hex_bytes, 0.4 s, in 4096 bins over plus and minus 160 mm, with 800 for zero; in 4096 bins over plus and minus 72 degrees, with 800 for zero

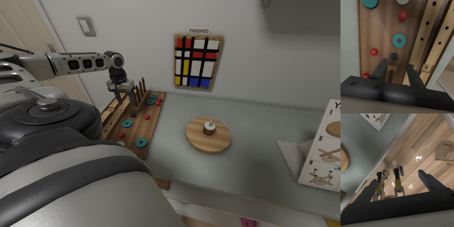R 361 206 -8, 0 100 0, 65 0 -76, 110. L -223 364 496, 0 100 0, -98 0 17, 54. Base. Head 49 41. Camera 475, 0 66 75, 100 0 0

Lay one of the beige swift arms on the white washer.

8008008008008008000005FCC4B8ED8028037E284B800800800800800
